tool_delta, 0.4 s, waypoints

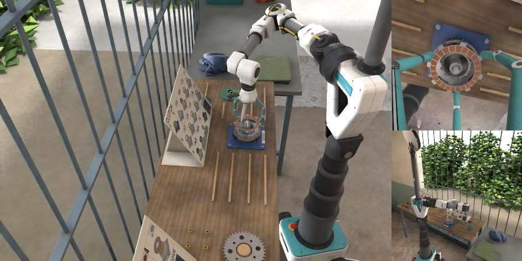R 176 1166 1282, 0 100 0, 38 0 93, 112, tips 0 -60 199, 55 31 199, -55 32 199. Base. Camera 1257, -4 68 73, 100 5 0

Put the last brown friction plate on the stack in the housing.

R501500513500500500497t500502500i498498500m501499500
